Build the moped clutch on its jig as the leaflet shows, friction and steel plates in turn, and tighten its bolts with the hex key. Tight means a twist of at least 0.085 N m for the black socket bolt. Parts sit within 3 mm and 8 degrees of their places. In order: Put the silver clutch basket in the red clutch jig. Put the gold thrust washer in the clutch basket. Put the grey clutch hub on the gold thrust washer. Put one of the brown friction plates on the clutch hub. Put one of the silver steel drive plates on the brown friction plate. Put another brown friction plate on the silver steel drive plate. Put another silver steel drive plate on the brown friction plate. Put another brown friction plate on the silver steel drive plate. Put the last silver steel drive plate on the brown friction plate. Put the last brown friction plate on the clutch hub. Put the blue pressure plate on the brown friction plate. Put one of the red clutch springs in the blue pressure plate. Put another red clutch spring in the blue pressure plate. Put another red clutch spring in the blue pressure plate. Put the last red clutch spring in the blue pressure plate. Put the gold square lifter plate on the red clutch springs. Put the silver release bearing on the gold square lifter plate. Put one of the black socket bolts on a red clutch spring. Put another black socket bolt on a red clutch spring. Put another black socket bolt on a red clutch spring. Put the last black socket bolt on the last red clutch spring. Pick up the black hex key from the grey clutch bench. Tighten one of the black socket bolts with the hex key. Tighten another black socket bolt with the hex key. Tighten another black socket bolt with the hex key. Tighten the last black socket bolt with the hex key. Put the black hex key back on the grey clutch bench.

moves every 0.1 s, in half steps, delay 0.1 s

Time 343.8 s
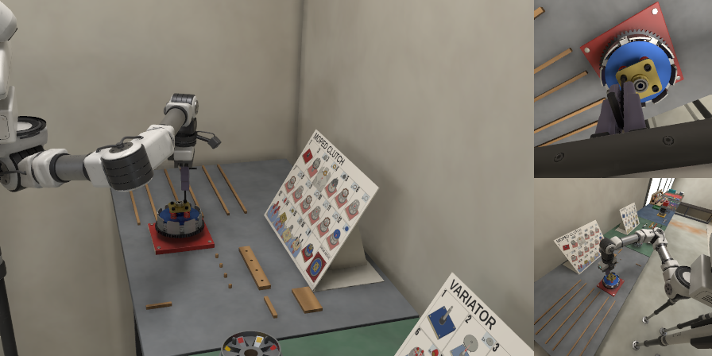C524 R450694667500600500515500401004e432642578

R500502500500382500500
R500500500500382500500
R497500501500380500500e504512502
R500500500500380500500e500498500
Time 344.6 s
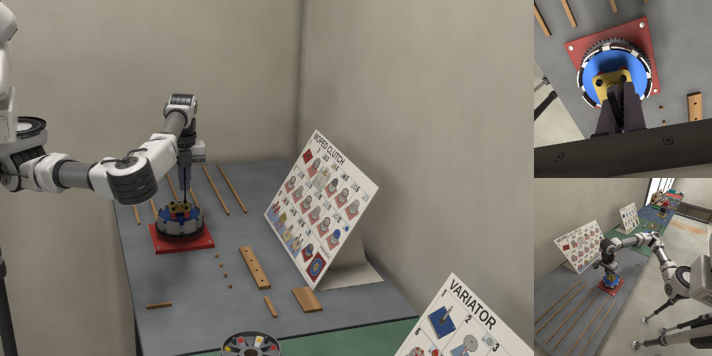C524 R450694667500600501594500534004e434650578

R500500500500382500500e498494499
R500500500500380500500e496488498
R501498498500380500500
R499500497500382500500e501508498
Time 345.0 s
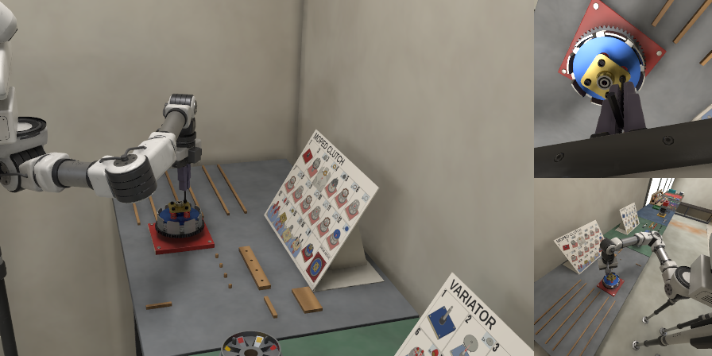C524 R450694667500600501533499594004e434649578

R501502498500382500500e498496499
R501500498500382500500
R501498498500390500500
R500500500500430500500
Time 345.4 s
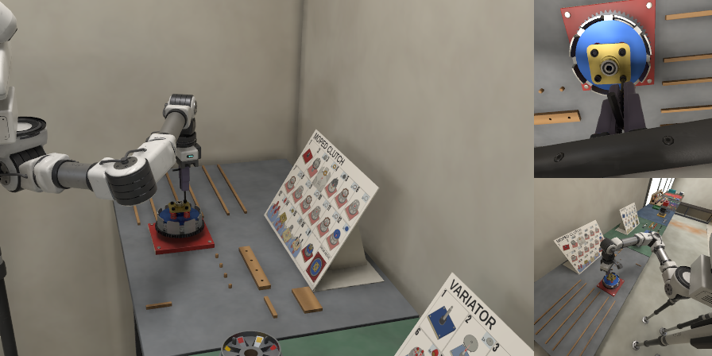C524 R450694666500600501449499586004e434650577

R500500500500474500500
hold
R500500500500500500500
hold
R500502500
R500504500
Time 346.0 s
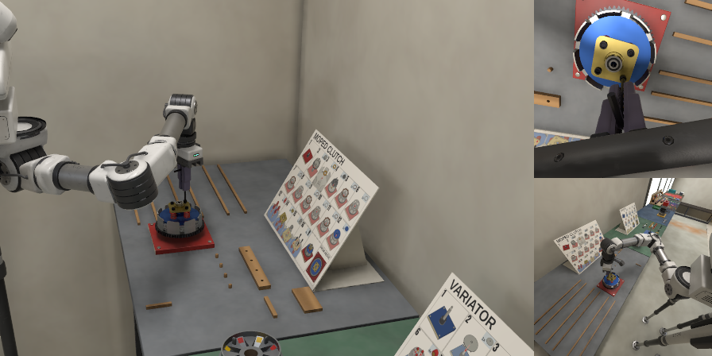C524 R450694666500600501432499573004e434652578

R500506500
R500506500500508500500
R500504500500548500500
R500502500500592500500
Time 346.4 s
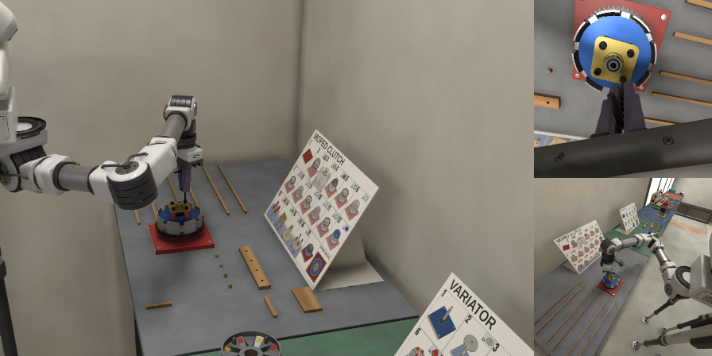C524 R450695666500600501434499575004e434653578

R500500500500614500500
R500500500500618500500
R500500500500618500500
R500500500498618499500
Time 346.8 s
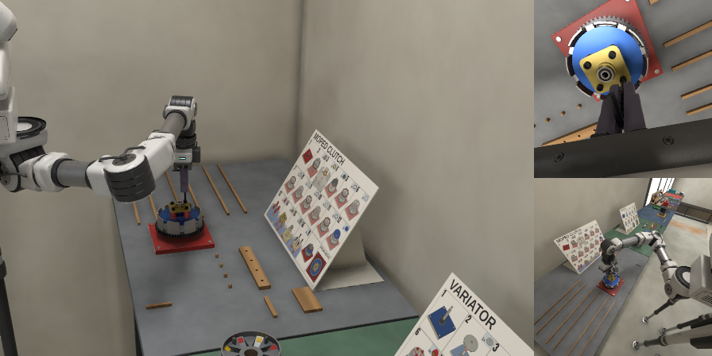C524 R450695666500600501504499600004e433647577

R500500500498618499500
R500500500500618500500e489458504
R500500500500618500500
R502500501500618500500
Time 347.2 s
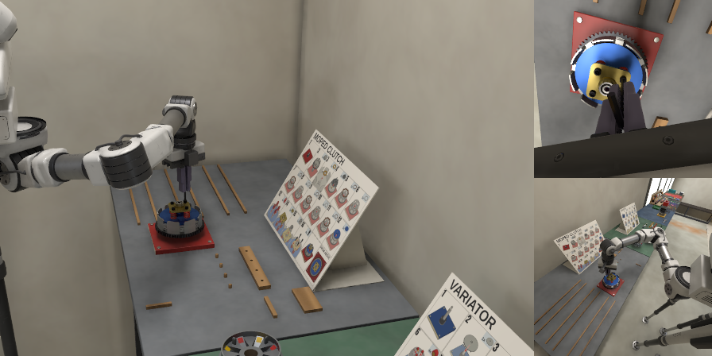C524 R450695667500600500579500561004e431639577

R502500501500618500500e494478504
R500500500500618500500e499496502
R500500500500618500500
R500500500500618500500e500502500
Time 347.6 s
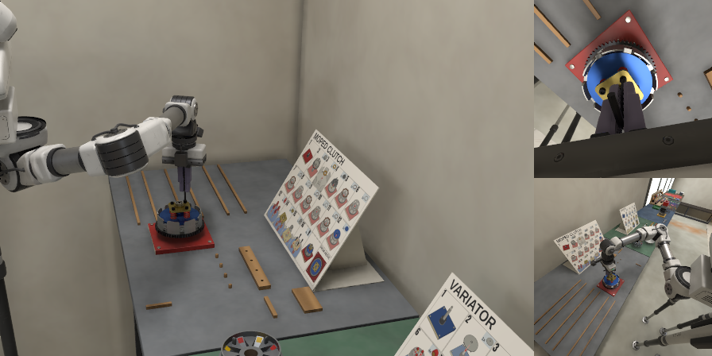C524 R450695667500600500597500478004e430634578

R501500498500618500500
R501500498500618500500e503508499
R500500500500618500500e502502501
R500500500500618500500e502502501
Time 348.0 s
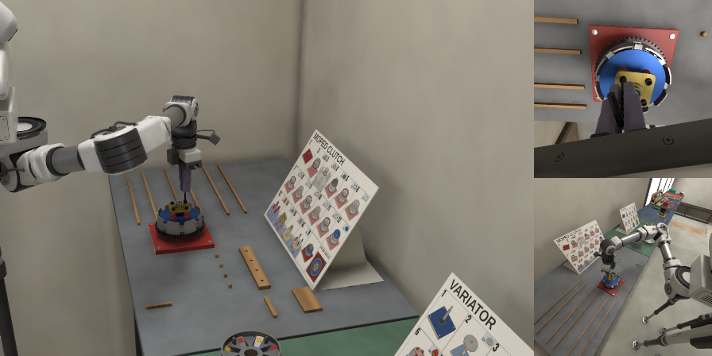C524 R450695666499600501545501411004e429634578

R500500500499620502500e500500500
R500500500499620502500e498496499
R500500500500618500500e500502500
R500500500500618500500
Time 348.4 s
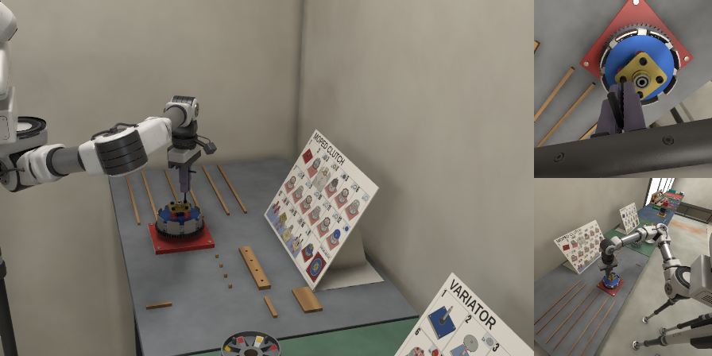C524 R450695666499600500459500409004e429633578

R498500499500618500500e489472504
R498500499500610500500e492478503
R500500500500570500500
R500500500500526500500e500502500
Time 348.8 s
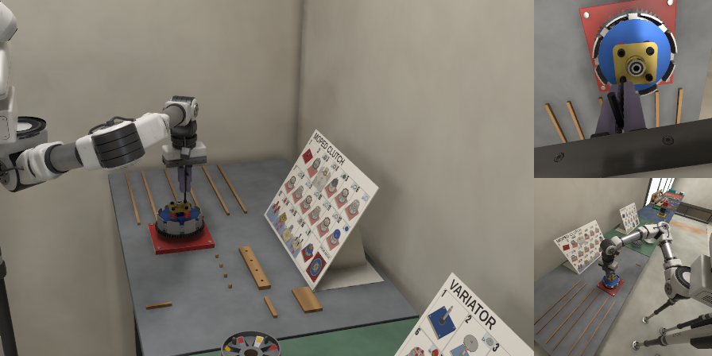C524 R450695666499600501405500470004e428630578

hold
hold
R500496500
R500492500500492500500
